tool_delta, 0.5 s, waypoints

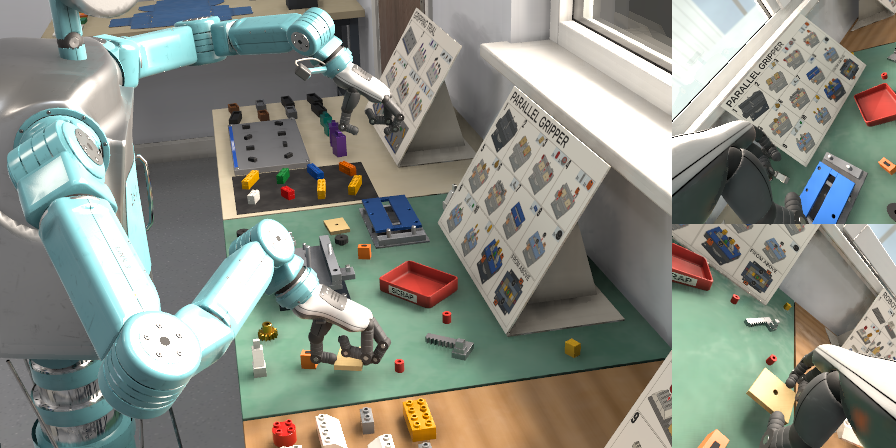R -27 745 1107, 2 100 0, 98 -2 -17, 21, tips 16 21 107, 17 71 108, 6 44 68. L 30 580 1618, 0 100 0, -98 0 19, 30, tips 16 -16 107, 16 -78 108, 6 -44 74. Base. Camera 773, -3 42 91, 100 6 0

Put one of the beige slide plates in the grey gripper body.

R503499494501500498485t501506498i500495498m501500496 L500500500500500500501t500500500i500499500m500501500
